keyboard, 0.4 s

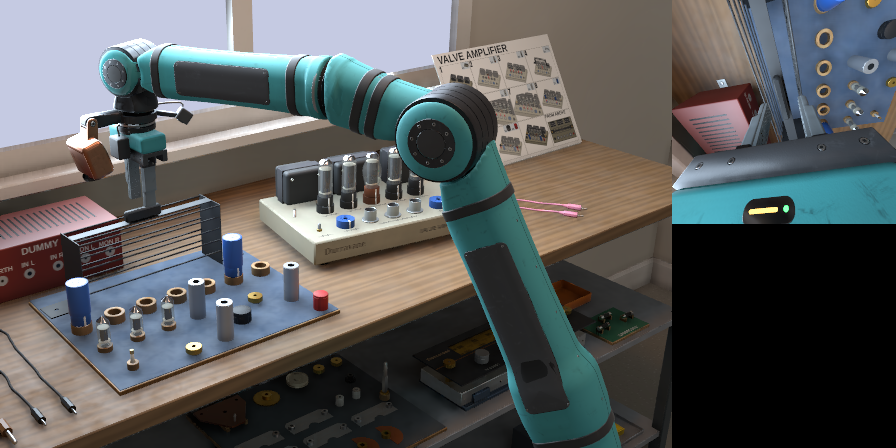R -331 587 1479, 0 100 0, 66 0 -75, 39. Camera 762, 0 40 92, 100 -1 0

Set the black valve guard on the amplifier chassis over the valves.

> a1 f24 w2 x13
